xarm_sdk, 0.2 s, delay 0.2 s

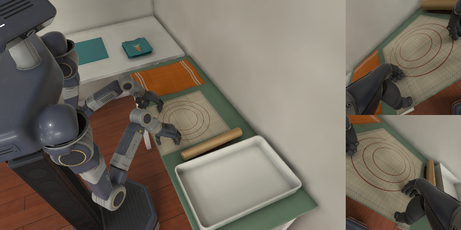R 389 -27 818, -9 0 -100, 100 1 -9, 57, tips 15 11 124, 21 83 125, 4 84 125, -12 83 122, -27 85 109. L 387 184 818, -9 0 -100, -100 0 9, 57, tips 15 -11 124, 21 -83 125, 4 -83 125, -12 -83 122, -27 -85 109. Base. Camera 221 -670 1681, 21 66 -72, 93 -36 -6
right.set_servo_cartesian([388.9, -27.5, 818.5, -174.7, -0.1, 90.3])
right.set_gripper_position(504)
right.move_thumb(14.6, 11.4, 124.3)
right.move_index(21.1, 82.5, 125.2)
right.move_middle(4.1, 84.0, 125.4)
right.move_ring(-12.4, 82.8, 121.7)
right.move_little(-27.4, 84.8, 109.4)
left.set_servo_cartesian([387.2, 183.7, 818.0, 174.6, -0.2, -90.2])
left.set_gripper_position(507)
left.move_thumb(14.7, -11.0, 124.3)
left.move_index(20.9, -83.3, 125.1)
left.move_middle(4.1, -83.2, 125.0)
left.move_ring(-12.4, -83.1, 121.6)
left.move_little(-27.4, -84.8, 109.4)
base.move(0.0, 0.0, 0.0)

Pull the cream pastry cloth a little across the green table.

right.set_servo_cartesian([363.8, -27.6, 816.4, -174.0, -0.1, 90.3])
right.set_gripper_position(499)
right.move_thumb(14.6, 11.2, 124.3)
right.move_index(21.0, 82.6, 125.3)
right.move_middle(4.1, 82.0, 125.3)
right.move_ring(-12.5, 82.6, 121.7)
right.move_little(-27.5, 84.4, 109.7)
left.set_servo_cartesian([362.2, 184.4, 815.8, 174.0, -0.3, -90.2])
left.set_gripper_position(500)
left.move_index(20.9, -83.1, 125.0)
left.move_middle(4.1, -82.8, 125.4)
left.move_ring(-12.5, -82.9, 121.6)
left.move_little(-27.5, -84.4, 109.7)
